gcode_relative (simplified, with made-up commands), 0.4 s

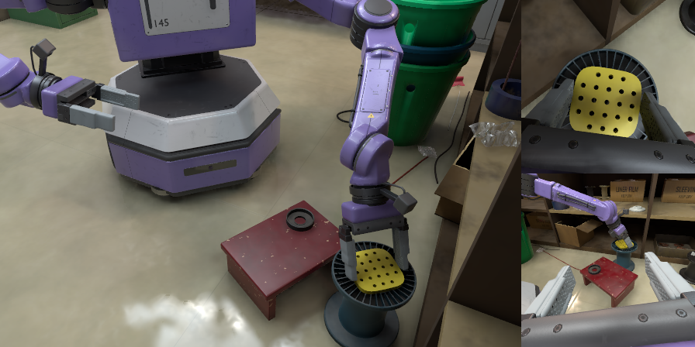R 395 -176 395, 47 86 -19, 88 -45 15, 94. L 709 208 179, 52 -4 -86, -6 -100 1, 89. Camera 1095 -136 772, -74 24 -62, 31 95 0

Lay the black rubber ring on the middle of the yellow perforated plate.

T2 G91 G1 X-2.6 Y-0.1 Z9.3 A0.0 B0.0 C0.0 S94.0
